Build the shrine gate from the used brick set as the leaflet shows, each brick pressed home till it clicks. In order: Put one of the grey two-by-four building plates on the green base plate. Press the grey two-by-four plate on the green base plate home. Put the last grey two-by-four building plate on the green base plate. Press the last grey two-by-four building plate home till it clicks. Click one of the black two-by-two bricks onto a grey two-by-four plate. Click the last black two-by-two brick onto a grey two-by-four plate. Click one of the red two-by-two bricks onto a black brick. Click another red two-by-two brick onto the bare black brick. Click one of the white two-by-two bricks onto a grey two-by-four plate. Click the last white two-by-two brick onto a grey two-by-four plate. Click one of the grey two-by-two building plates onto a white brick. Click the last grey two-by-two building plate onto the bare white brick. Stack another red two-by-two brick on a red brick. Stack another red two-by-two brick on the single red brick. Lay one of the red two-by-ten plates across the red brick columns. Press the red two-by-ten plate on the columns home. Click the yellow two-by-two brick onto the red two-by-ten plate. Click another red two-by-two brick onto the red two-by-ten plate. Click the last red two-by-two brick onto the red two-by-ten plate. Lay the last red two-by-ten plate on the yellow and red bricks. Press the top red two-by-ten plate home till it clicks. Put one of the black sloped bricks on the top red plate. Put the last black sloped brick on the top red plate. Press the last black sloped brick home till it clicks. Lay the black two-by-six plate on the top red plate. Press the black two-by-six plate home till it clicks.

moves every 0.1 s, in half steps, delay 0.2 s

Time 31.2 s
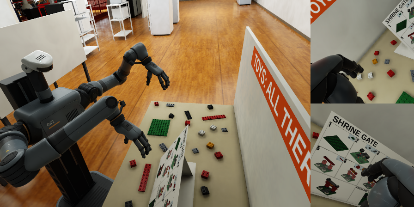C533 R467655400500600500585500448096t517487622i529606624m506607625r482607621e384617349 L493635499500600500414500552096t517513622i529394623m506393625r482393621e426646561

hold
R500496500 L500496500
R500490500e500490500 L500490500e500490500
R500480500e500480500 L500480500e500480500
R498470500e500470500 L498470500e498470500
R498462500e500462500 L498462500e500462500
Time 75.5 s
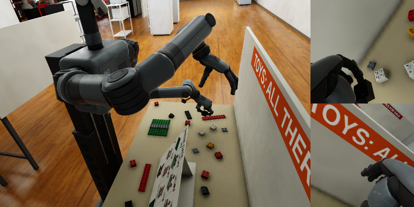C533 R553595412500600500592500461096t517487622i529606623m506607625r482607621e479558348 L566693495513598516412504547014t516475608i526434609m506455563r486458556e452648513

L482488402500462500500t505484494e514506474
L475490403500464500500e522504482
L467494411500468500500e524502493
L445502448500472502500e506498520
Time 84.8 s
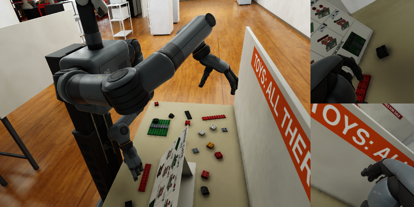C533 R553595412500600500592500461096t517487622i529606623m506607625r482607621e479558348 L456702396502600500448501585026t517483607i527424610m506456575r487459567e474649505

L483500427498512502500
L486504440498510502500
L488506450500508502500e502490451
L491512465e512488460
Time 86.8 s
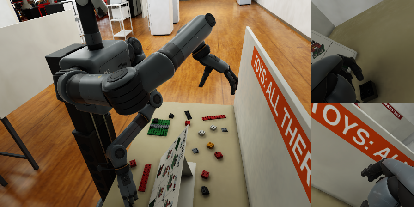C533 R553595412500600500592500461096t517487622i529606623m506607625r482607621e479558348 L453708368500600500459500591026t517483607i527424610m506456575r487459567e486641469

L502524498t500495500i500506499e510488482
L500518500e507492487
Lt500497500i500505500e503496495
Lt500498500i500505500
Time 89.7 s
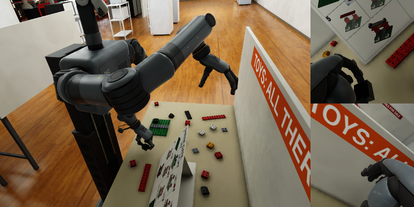C533 R553595412500600500592500461096t517487622i529606623m506607625r482607621e479558348 L471704448498600498407499536015t517475608i526434609m506455563r486457557e489633536

L521502596500476500500e497442554
L519502586500480500500e499444545
L517504575500484498500e499450535
L513504564500488500500e501456527
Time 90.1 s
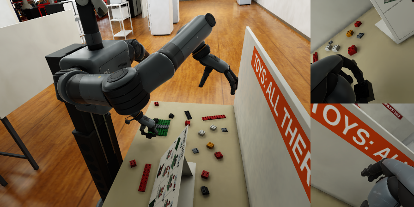C533 R553595412500600500592500461096t517487622i529606623m506607625r482607621e479558348 L476705471498600496401499516015t517475608i526434609m506455563r486457557e488620550

L511508553502490500500
L509510543502492500500
L506514528
L503516515
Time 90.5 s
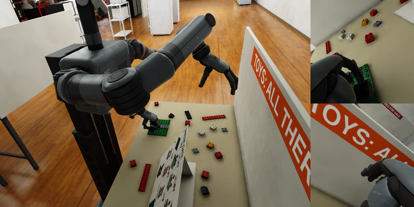C533 R553595412500600500592500461096t517487622i529606623m506607625r482607621e479558348 L479706485498600496400499506015t517475608i526434609m506455563r486457557e488610557

L503512507
hold
hold
hold
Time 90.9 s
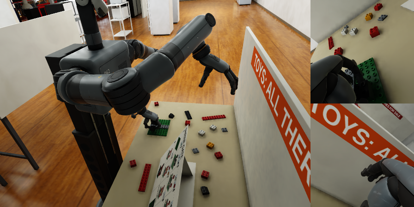C533 R553595412500600500592500461096t517487622i529606623m506607625r482607621e479558348 L480709490498600497400499504015t517475608i526434609m506455563r486457557e488609557

L496504499501496496500
L494508499504494493500
L496510499
L500512500
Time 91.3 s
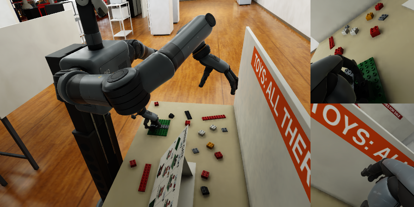C533 R553595412500600500592500461096t517487622i529606623m506607625r482607621e479558348 L480710489500600497400500503015t517475608i526434609m506455563r486457557e487610557

L500516500
L500516500
L500518502
L499518504
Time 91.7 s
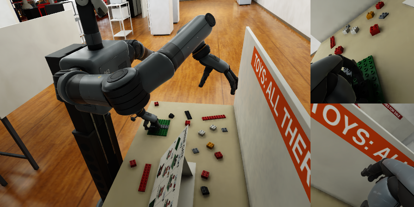C533 R553595412500600500592500461096t517487622i529606623m506607625r482607621e479558348 L480712489502600498400502502015t516475608i526434609m506455563r486457557e486613556

hold
hold
L499514504
hold
L500512502
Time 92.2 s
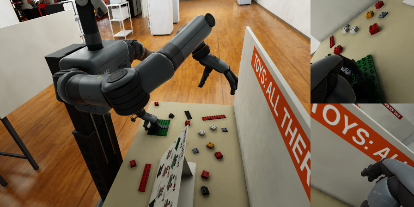C533 R553595412500600500592500461096t517487622i529606623m506607625r482607621e479558348 L480713489502600498400502502015t516475607i526433608m506455563r486457557e486613556

L500508502
L500502500t502489497i499513496
L500498500t501496499i500505499
L498498500t500501500i500499500
L498498500t500502500
L500494500t500503500i500498499
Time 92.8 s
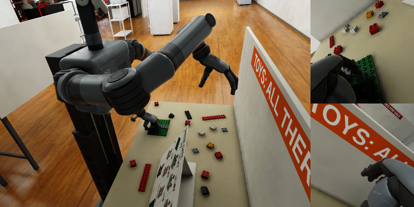C533 R553595412500600500592500461096t517487622i529606623m506607625r482607621e479558348 L480713489502600498400502502015t516475607i526433609m506455563r486457557e486613556

L500480498t500503500i500498499e508490502
L499466496t500506500i500494500m500500502r500501501e509484504
L492456482500508500500t501505500i501494501m500501505r500501505
L481454461500518500500m500500506r500502506
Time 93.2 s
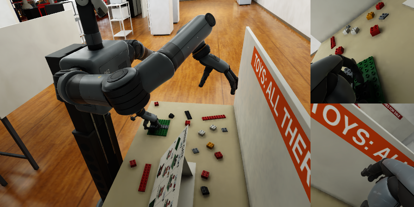C533 R553595412500600500592500461096t517487622i529606623m506607625r482607621e479558348 L480710489502600498400502502020t515479607i526430608m506455563r486457557e486612556

L467468434500532500500m500500506r500502506
L457486413502544500500t501500500m500500506r500501505e507546469
L452494398502554500500m500501505e515556456
L451498394500560502500e519554449
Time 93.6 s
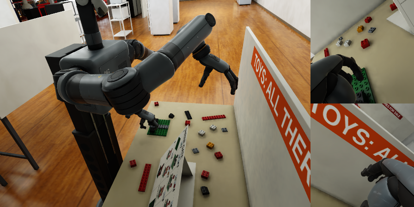C533 R553595412500600500592500461096t517487622i529606623m506607625r482607621e479558348 L475702479501600498402502519026t516483607i527425609m506455570r487460564e487613556

L451500394500562502500e522552443
L451500400500562502500r500500501e525546438
L453498404500556502500e523542437
L457500413500550502500e520538435
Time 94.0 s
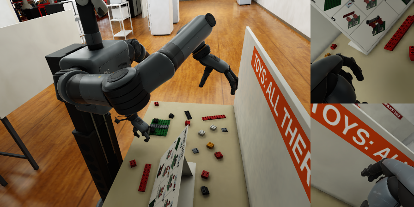C533 R553595412500600500592500461096t517487622i529606623m506607625r482607621e479558348 L464702456501600499419501559026t517483607i527425609m506456574r487460566e490625545

L461500422500540500500e515534440
L467502432500532500500e510530443
L473504443500524502500
L479508455500518502500
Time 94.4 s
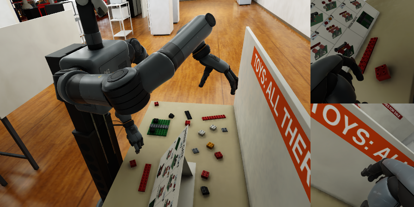C533 R553595412500600500592500461096t517487622i529606623m506607625r482607621e479558348 L455702438501600500443501582026t517483607i527425609m506456574r487460567e494633531

L486514470500510502500
L491516484
L495510493500500500500
hold
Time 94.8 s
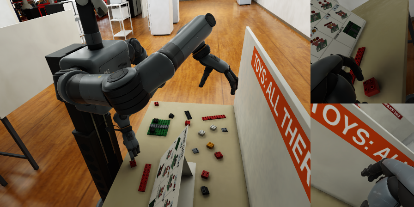C533 R553595412500600500592500461096t517487622i529606623m506607625r482607621e479558348 L451704430500600500453500588026t517483607i527425609m506456574r487460567e494638522

hold
hold
L506506491
L510512480
L511518476500498500500
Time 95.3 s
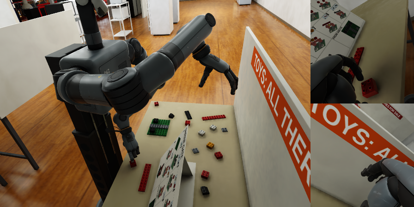C533 R553595412500600500592500461096t517487622i529606623m506607625r482607621e479558348 L451705429500600500453500588026t517483607i527425609m506456574r487460567e494639521

L509524477
L505528487e501506484
L503526495t500497500i500503500
L502522500t500495500i499505500
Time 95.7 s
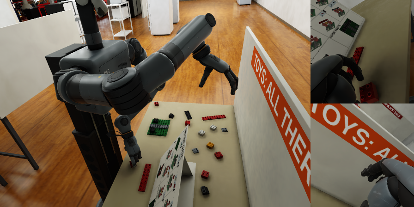C533 R553595412500600500592500461096t517487622i529606623m506607625r482607621e479558348 L453709424500600500452500588026t517483607i527425609m506456574r487460567e493640518

L500516500
L498508500t500497500i499505500
Lt500498500i499505500
Lt500498500i499505500
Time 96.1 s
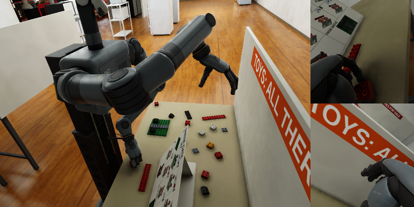C533 R553595412500600500592500461096t517487622i529606623m506607625r482607621e479558348 L453714424500600500452500588019t517479607i526430609m506456574r487460567e493641517

Lt500501500i500501500
Lt501496499i500505498m500500499r500500499
Lt501489497i499510495m500500497r500500497
L500498500t502484495i499514493
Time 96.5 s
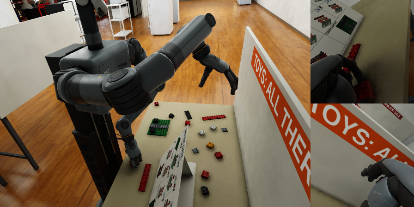C533 R553595412500600500592500461096t517487622i529606623m506607625r482607621e479558348 L453714424500600500452500588017t517478608i526433609m506456574r487460567e493641517

L500484500t502486495m500500497r500500497
L502468502t502484495i499516492m500500497r500500497
L508456518500494500500m500500497r500500497
L514452540500488500500m500500497r500500497e510480539
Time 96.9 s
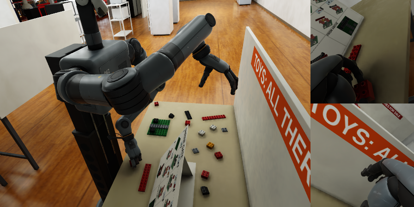C533 R553595412500600500592500461096t517487622i529606623m506607625r482607621e479558348 L453711424500600500452500588014t517476607i526434609m506456571r487460563e493641517

L525464566500480500500m500500497r500500497e510468559
L534482591500472500500e504458577
L539492608500466500500m500500497r500499498e496448589
L543496617500460502500e491438592
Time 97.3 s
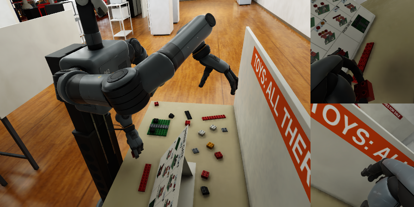C533 R553595412500600500592500461096t517487622i529606623m506607625r482607621e479558348 L457703435500600500443500582014t516475608i526434609m506456567r487460559e495636525

L545498620500456502500e488430585
L545498620500454500500t503485494i499517491m500499498r500499499e486426575
L543496619500452500500e486424567
L543498619500452500500e488422557
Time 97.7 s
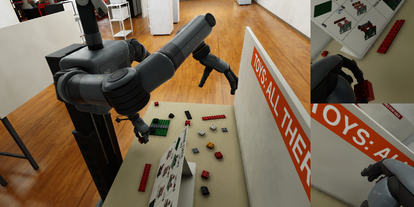C533 R553595412500600500592500461096t517487622i529606623m506607625r482607621e479558348 L467702460498600499421500561014t516475608i526434609m506456564r487459558e493623544

L543498615502456500500r500499499e490422549
L541496609500460500500e492424537
L536496600500464500500e496430528
L534498591500470498500
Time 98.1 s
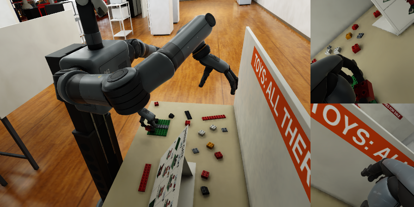C533 R553595412500600500592500461096t517487622i529606623m506607625r482607621e479558348 L476701485498600498405499532014t517475608i526434609m506455563r486458557e491606557

L531500578500476498500
L525500568500480500500
L521502557500484500500
L517508546502490500500
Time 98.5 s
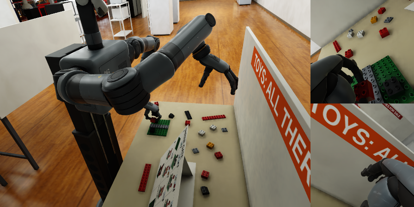C533 R553595412500600500592500461096t517487622i529606623m506607625r482607621e479558348 L483701503499600497401499511014t517475608i526434609m506455563r486457557e490592562

L512514531502494500500
L507516518
L503512507
hold
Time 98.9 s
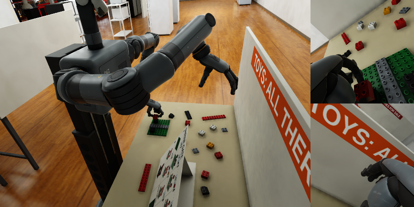C533 R553595412500600500592500461096t517487622i529606623m506607625r482607621e479558348 L486703512499600497400499504014t517475608i526434609m506455563r486457557e490586563

hold
hold
L496504499502498498500
L494510501503496496500
L496510501
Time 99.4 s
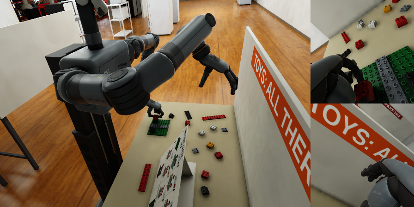C533 R553595412500600500592500461096t517487622i529606623m506607625r482607621e479558348 L486704513499600497400499504014t517475608i526434609m506455563r486457557e490587563

L498506502
L500506500
L500510500
L500512500
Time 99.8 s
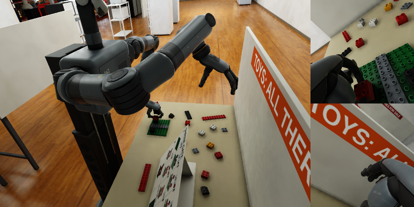C533 R553595412500600500592500461096t517487622i529606623m506607625r482607621e479558348 L485706513500600499400500502014t517475608i526434609m506455563r486457557e489590563

L500514500
L500518502
L500520502
hold
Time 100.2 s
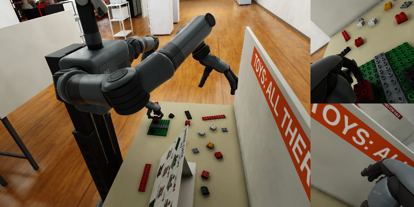C533 R553595412500600500592500461096t517487622i529606623m506607625r482607621e479558348 L485707513501600499400501503014t516475607i526433609m506455563r486457557e489592563

hold
hold
L500506502
L498502500t502489497i499513495
L498500500t501496499i500505499
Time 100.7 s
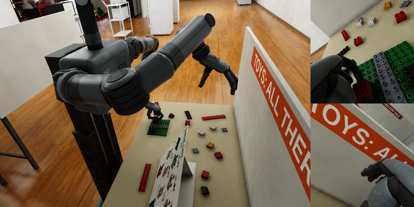C533 R553595411500600500592500461096t517487622i529606623m506607625r482607621e479558348 L485708513501600498400501503014t516475607i526433609m506455563r486457557e489593563

L498498500t500501500i500499500
L500496500t500502500
L500494500t500503499i500498499
L500482498t500503499i500498499
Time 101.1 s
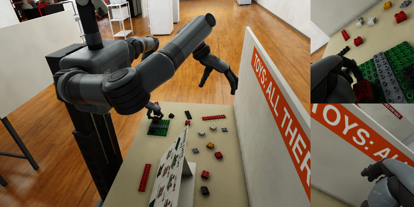C533 R553595412500600500592500461096t517487622i529606623m506607625r482607621e479558348 L485708513500600499400500503016t516476607i526432609m506455563r486457557e489592563

L504468499t500506501i500494500m500500502r500501502e508472502
L519460498t501505501i501494501m500500506r500501505
L539458492m500502507r500502506
L566474485500502500500i500498500m500501508r500502506
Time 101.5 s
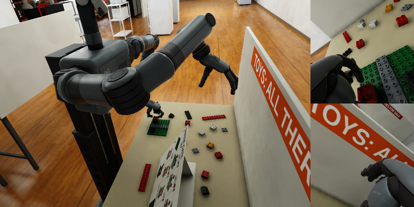C533 R553595412500600500592500461096t517487622i529606623m506607625r482607621e479558348 L486703513500600499400500502023t516481607i526428609m506455564r487458558e489589563

L590492482500504500500t501500500r500501505
L603504478500504500500m500499504
L606508479502504500500r500500502
L600508480
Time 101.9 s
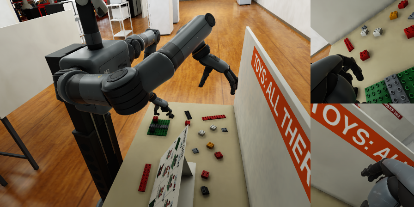C533 R553595412500600500592500461096t517487622i529606623m506607625r482607621e479558348 L501699509500600499400500504026t517483608i527425609m506457573r487460565e492581563

L590506480500504500500
L577506483e526506485
L568508486e523506488
L555510489500502500500
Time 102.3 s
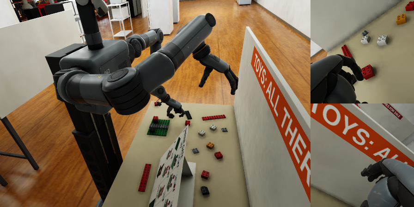C533 R553595412500600500592500461096t517487622i529606623m506607625r482607621e479558348 L522700505500600499400500507026t517483608i527425609m506456574r487460566e496581561

L543514491
L528516494
L515518497
L506510499
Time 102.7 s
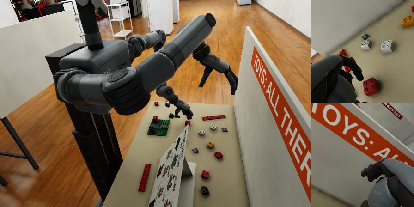C533 R553595412500600500592500461096t517487622i529606623m506607625r482607621e479558348 L533703503499600500400500508026t517483608i527425609m506456574r487460566e500583558

hold
L500500500
hold
L502502500
L511504498
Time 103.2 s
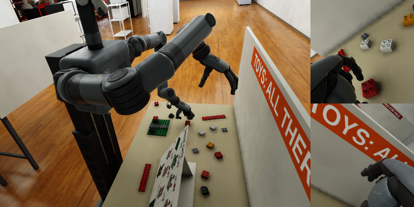C533 R553595412500600500592500461096t517487622i529606623m506607625r482607621e479558348 L535705503500600500400500508026t517483608i527425609m506456574r487460566e501585558

L519510496
L522518494
L519526496500498500500
L511528498
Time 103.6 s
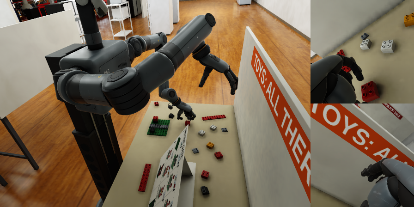C533 R553595412500600500592500461096t517487622i529606623m506607625r482607621e479558348 L537707502500600500400500508026t517483608i527425609m506456574r487460566e502587557

L504526501t500497500i500503500
L500520500t500495500i499505500
L500514500
L500508500t500497500i499505500
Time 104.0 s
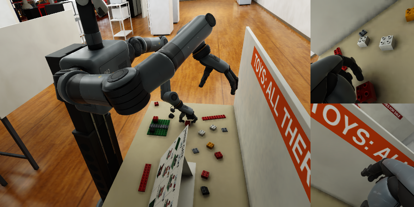C533 R553595412500600500592500461096t517487622i529606623m506607625r482607621e479558348 L540712502500600500400500507024t517481608i526426609m506456574r487460566e503592555

Lt500498500i499505500
Lt500498500i499505500
Lt500501500i500501500
Lt501496499i500505498m500500499r500500499
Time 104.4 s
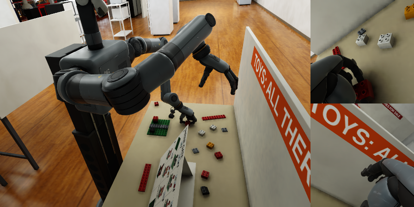C533 R553595412500600500592500461096t517487622i529606623m506607625r482607621e479558348 L540714502500600500400500507017t517478608i526432609m506456574r487460566e503594555

Lt501490497i499510495m500500497r500500497
L500498500t502485495i499514493
L500484500m500500497r500500497
L496468499t502484495i499516493m500500497r500500497
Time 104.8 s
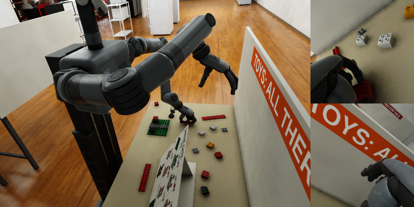C533 R553595412500600500592500461096t517487622i529606623m506607625r482607621e479558348 L539714502500600500400500507015t517476607i526434609m506456573r487460564e503594555

L484456497i499516492m500500497r500500497e498462510
L465454493m500500497r500500497
L437464487m500500497r500500497
L414478482500498500500
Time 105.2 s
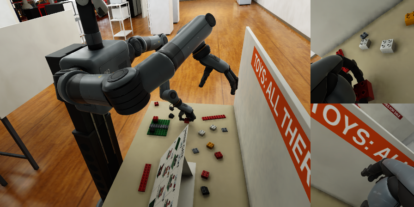C533 R553595412500600500592500461096t517487622i529606623m506607625r482607621e479558348 L537707501500600500400500507014t517475608i526434609m506456569r487460561e503589556

L398488481m500500497r500499498
L388494479500498502500
L388496477498498502500e485532503
L392496478m500499498r500499499e486538499
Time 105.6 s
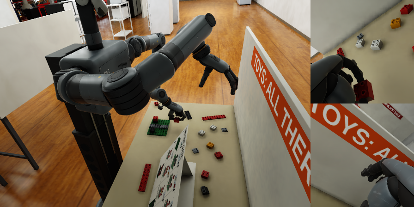C533 R553595412500600500592500461096t517487622i529606623m506607625r482607621e479558348 L518702498500600499400500506014t516475608i526434609m506456565r487459558e499587558

L404496480500498500500e486540499
L412496482
L424498484500498500500
L435500488
